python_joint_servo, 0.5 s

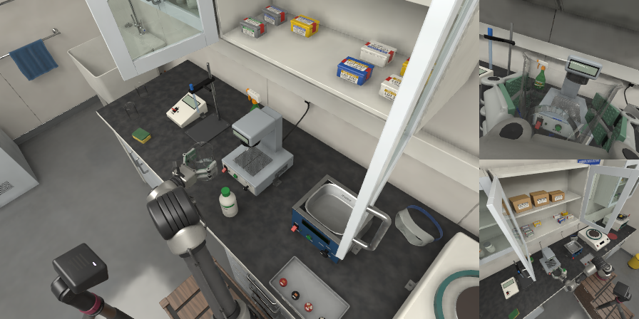R joints -78 33 118 -106 76 -27, 592 494 265, 98 16 -7, 16 -99 -1, 106. Camera 231 -255 1219, 37 52 -77, 73 -67 -10
arm.servo_j([-1.370, 0.579, 2.059, -1.858, 1.334, -0.471])
arm.gripper.move(0.106)

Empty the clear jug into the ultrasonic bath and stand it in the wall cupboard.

arm.servo_j([-1.241, 0.422, 2.197, -1.843, 1.339, -0.479])
arm.gripper.move(0.094)
